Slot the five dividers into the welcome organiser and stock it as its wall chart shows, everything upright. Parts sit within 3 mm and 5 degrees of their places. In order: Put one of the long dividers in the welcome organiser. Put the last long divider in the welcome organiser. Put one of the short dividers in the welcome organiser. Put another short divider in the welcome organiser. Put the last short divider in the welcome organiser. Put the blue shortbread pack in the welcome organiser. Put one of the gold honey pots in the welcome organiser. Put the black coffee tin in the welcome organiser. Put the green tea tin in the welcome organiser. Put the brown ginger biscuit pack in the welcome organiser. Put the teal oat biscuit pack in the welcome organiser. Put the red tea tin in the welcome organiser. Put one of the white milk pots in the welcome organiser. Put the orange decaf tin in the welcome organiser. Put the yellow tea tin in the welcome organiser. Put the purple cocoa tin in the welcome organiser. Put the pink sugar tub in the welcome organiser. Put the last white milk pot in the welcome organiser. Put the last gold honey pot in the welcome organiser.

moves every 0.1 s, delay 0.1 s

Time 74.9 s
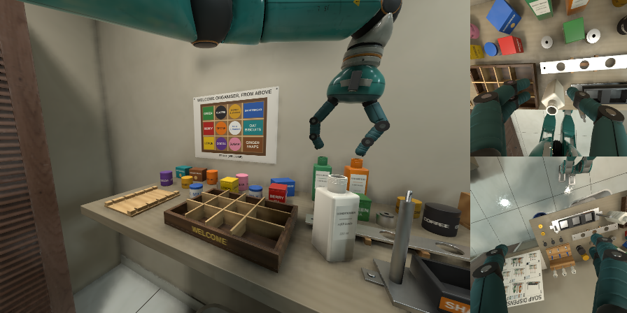C509 R617449247500600500425499566126t500425646i512574647m488574647e594425185 L555506333490599508579513441058t500538645i512463646m488463646e483454318 E540508

B534461476
B533462477
B532464478
B531465479
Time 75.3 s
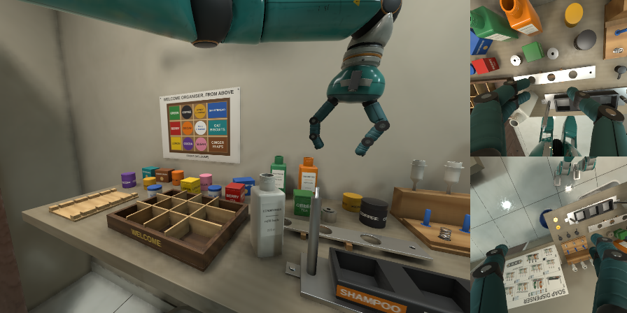C508 R624449246499600500425499567126t500425646i512574647m488574647e603425183 L563506332490599509579513440058t500538645i512463646m488463646e494454318 E540508

B529467480
B526470481
B523473483
B520477486
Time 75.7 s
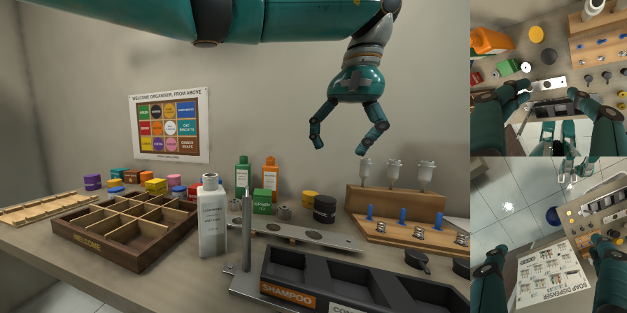C508 R620447248499600500425499566126t500425646i512574647m488574647e598423185 L559504333490599508580513441058t500538645i512463646m488463646e487452318 E540508

B517482489
B513487492
B508491494
B504495497
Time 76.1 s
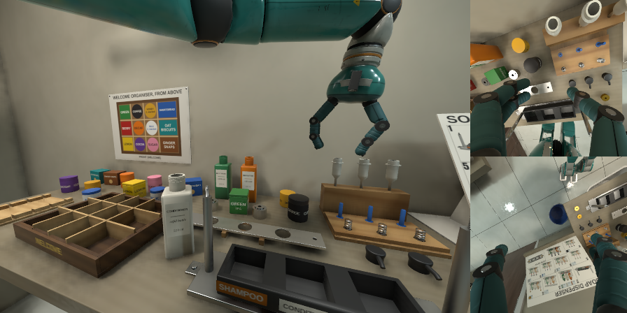C508 R617448251499600500424499565126t500425646i512574647m488574647e597424187 L555505335490599508580513441058t500538645i512463646m488463646e485452320 E540508

hold
hold
hold
hold
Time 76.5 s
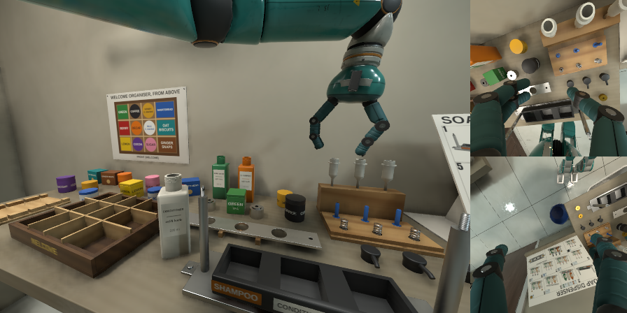C509 R617449248500600500424499565126t500425646i512574647m488574647e598426184 L554506333490599508580513442058t500538645i512463646m488463646e486454317 E540508

hold
hold
hold
L495500502500501500500
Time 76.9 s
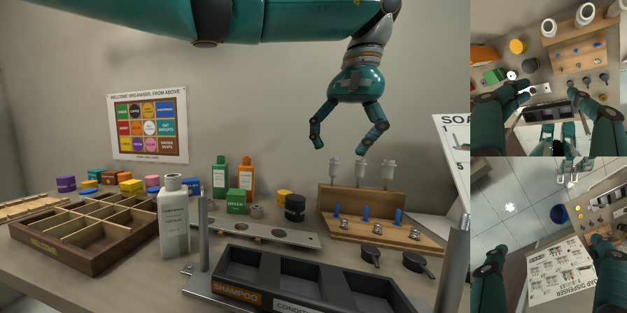C509 R617449248500600500424499565126t500425646i512574647m488574647e598426184 L554507332490599508580513442058t500538645i512463646m488463646e486454317 E540508

L489501506500502500500
L480501511499503499500
L470500516499505499500
L459500521499507499500
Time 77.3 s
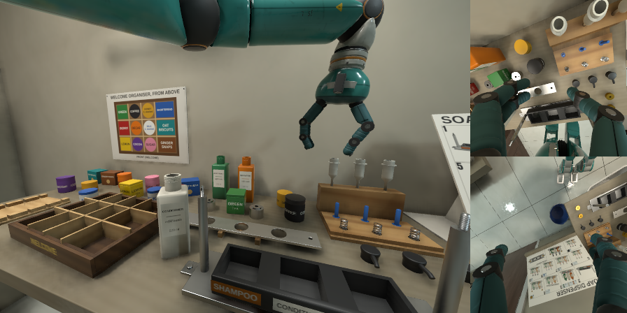C509 R617449248499600500424499565126t500425646i512574647m488574647e598426184 L546507337491599508577512438058t500538645i512463646m488463646e477454322 E540508

L453500525498509499500
L450500526498509499500
L449500526498509499500
L448500527498509499500
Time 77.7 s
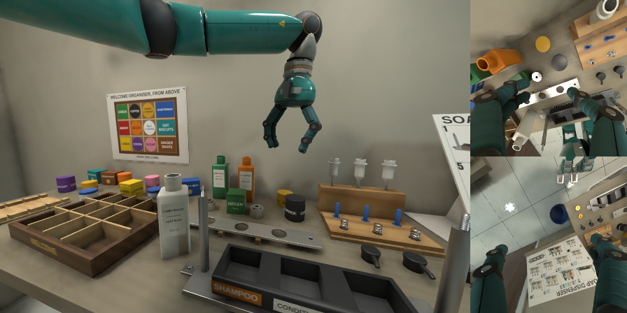C509 R617449248499600500424499565126t500425646i512574647m488574647e598426184 L526507348495600507569509428058t500538645i512463646m488463646e455454329 E540508

L449499527498510499500
L448500527498510499500
L449500527498509500500
L449500527498509500500e461498495
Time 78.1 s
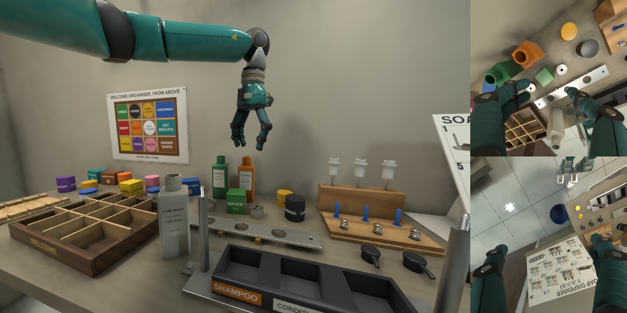C509 R617449248499600500424499565126t500425646i512574647m488574647e598426184 L506507358497600506559506419058t500538645i512463646m488463646e440455330 E540508

L449501527498509499500
L449505526498509499500
L448514527498509500500
L449525527498509500500
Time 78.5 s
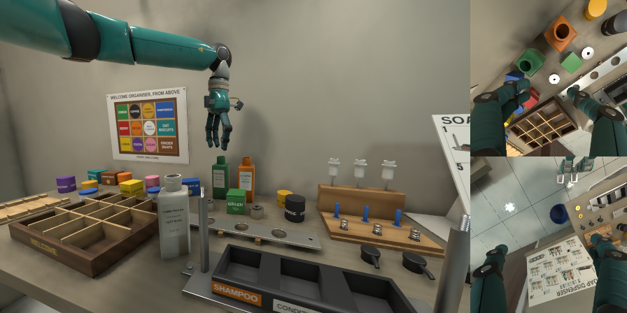C509 R617450248499600500424499565126t500425646i512574647m488574647e598426184 L481510371499600503546503411058t500538645i512463646m488463646e420456327 E540508

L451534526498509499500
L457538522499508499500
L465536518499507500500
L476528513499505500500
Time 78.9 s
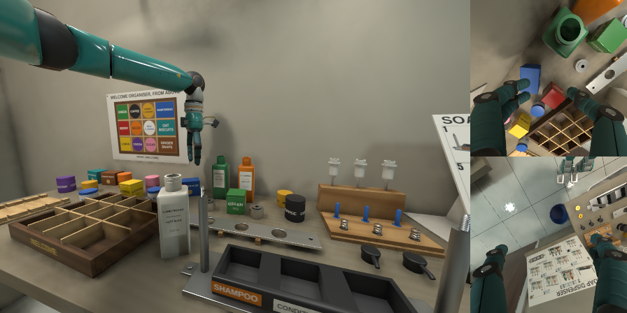C509 R617450248500600500424499565126t500425646i512574647m488574647e598426184 L463525381500600500535500406058t500538645i512463646m488463646e412461326 E540508

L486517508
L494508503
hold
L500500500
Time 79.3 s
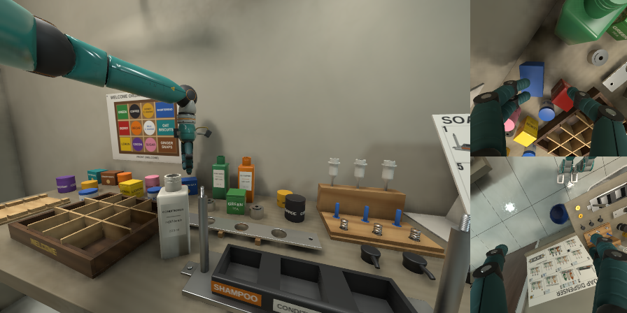C509 R617450248500600500424499565126t500425646i512574647m488574647e598426184 L459529383500600500533500406058t500538645i512463646m488463646e411463325 E540508

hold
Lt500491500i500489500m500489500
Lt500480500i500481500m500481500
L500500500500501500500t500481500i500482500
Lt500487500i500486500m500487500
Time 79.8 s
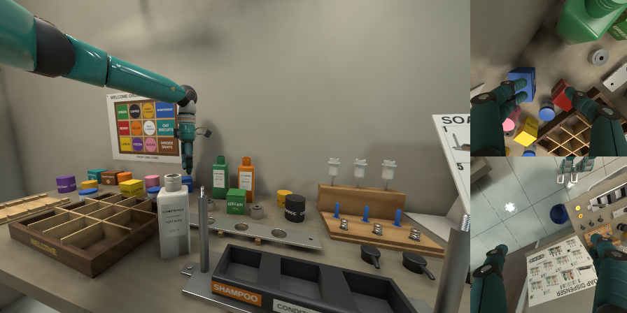C509 R617450248500600500424499565126t500425646i512574647m488574647e598426184 L459529383500600500533500406058t500526646i512451647m488451647e412463326 E540508

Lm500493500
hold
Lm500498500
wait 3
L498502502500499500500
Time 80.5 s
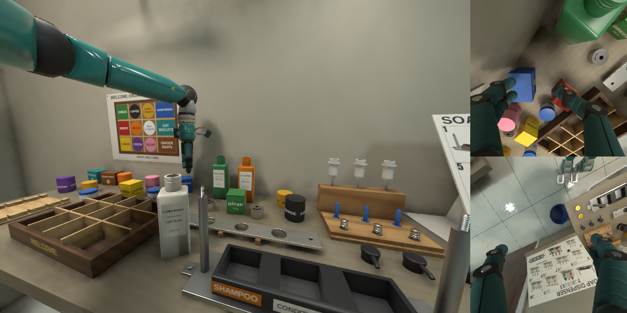C509 R617450248500600500424499565126t500425646i512574647m488574647e598426184 L459529383500600500533500405059t500517646i512441647m488441647e412463326 E540508

L495505505
L491509509500499500500
L488511512500499500500
L489512511
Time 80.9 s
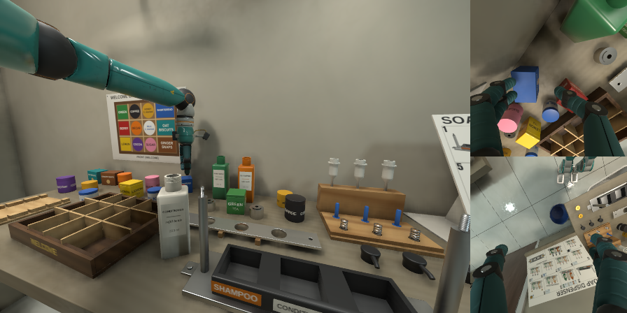C509 R617450248500600500424499565126t500425646i512574647m488574647e598426184 L456533386500600500534500406059t500517646i512441647m488441647e412465326 E540508

L492513507501499500500
L496514503
L499514501
L500512500e502500501
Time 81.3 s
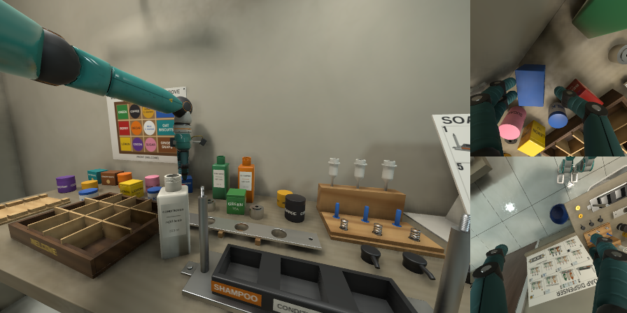C509 R617450248500600500424499565126t500425646i512574647m488574647e598426184 L454539388500600500535500406059t500517646i512441647m488441647e413467327 E540508

L500509500
L501508499499500500500
L501505500
hold
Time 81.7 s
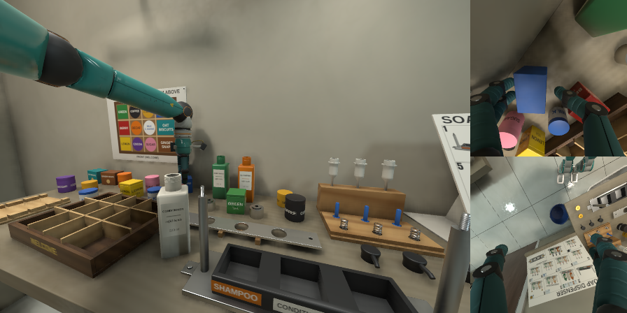C509 R617449248500600500424499565126t500425646i512574647m488574647e598426184 L454541388500600500535500406060t500517646i512440647m488440646e413467327 E540508

hold
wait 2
L500494500
L500487500
L500478500
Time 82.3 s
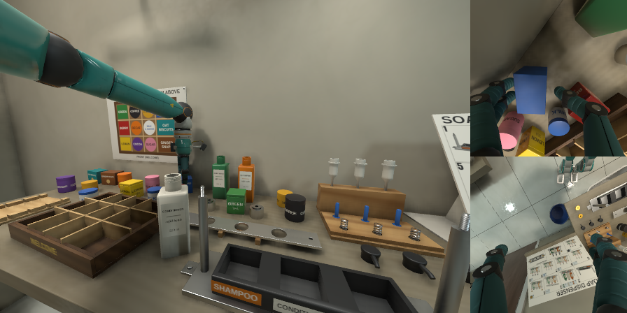C509 R617449248500600500424499565126t500425646i512574647m488574647e598426184 L454540388500600500535500406060t500517646i512441647m488441646e413466327 E540508

L500474500
L500477500
L500484500
L500492500
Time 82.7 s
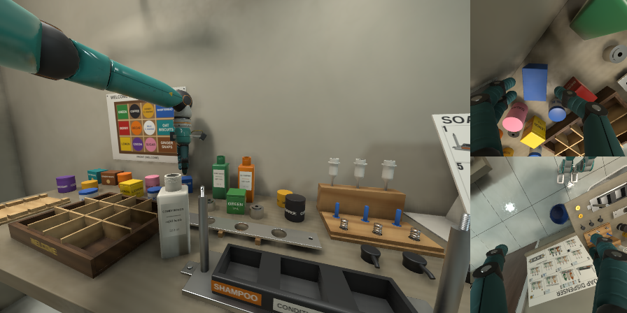C509 R617449248500600500424499565126t500425646i512574647m488574647e598426184 L454530388500600500535500406060t500517646i512441647m488441647e412463326 E540508

hold
hold
hold
L498505501
L495510502
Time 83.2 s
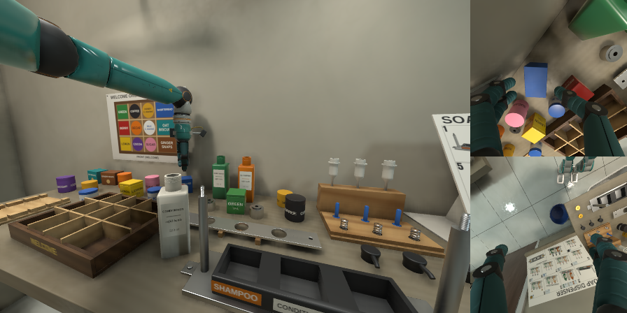C509 R617449248500600500424499565126t500425646i512574647m488574647e598426184 L454529388500600500535500406060t500517646i512441647m488441647e412463326 E540508

L494515502
L495518502
L496519501
L498516500
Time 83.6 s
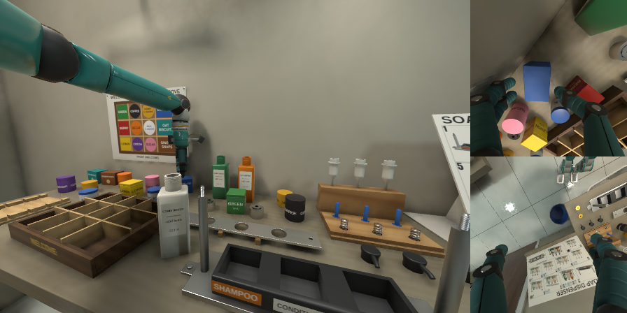C509 R617449248500600500424499565126t500425646i512574647m488574647e598426184 L451537389500600500535500406060t500517646i512441647m488441647e412466326 E540508

L500512500
L501509500
L500507500
L500504500
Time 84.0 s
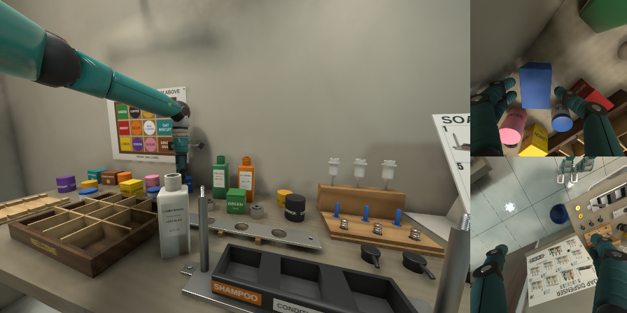C509 R617449248500600500424499565126t500425646i512574647m488574647e598426184 L451541389500600500535500406060t500517646i512441647m488441647e413467327 E540508

hold
L500500500
hold
hold
Lt500486497i500512500m500512500
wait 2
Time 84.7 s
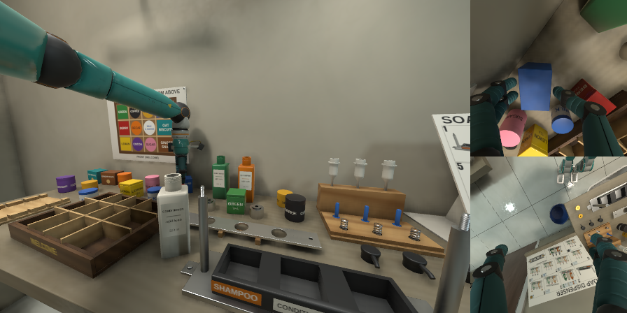C509 R617449248500600500424499565126t500425646i512574647m488574647e598426184 L451541389500600500535500406045t500509644i512448647m488448647e413467327 E540508

Lt500491498i500506500m500506500
L500500500t500486495i500510500m500510500
Lt500482493i500514500m500514500
Lt500480490i500518499m500518499
Lt500479488i500520499m500521499
Lt500478486i500523499m500523499
hold
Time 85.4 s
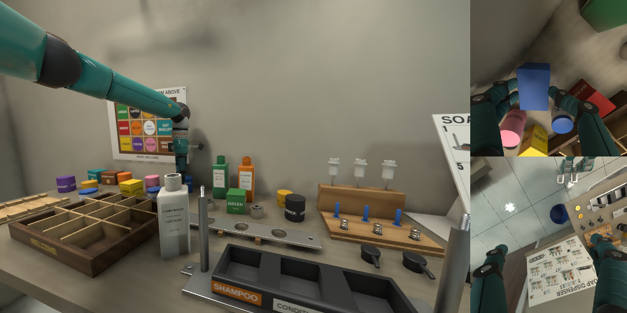C509 R617449248500600500424499565126t500425646i512574647m488574647e598426184 L451541389500600500535500406042t500507645i512448646m488448646e413467327 E540508

hold
L500494500t500498498i500504500m500504500
L500486500
L500473498500497500500
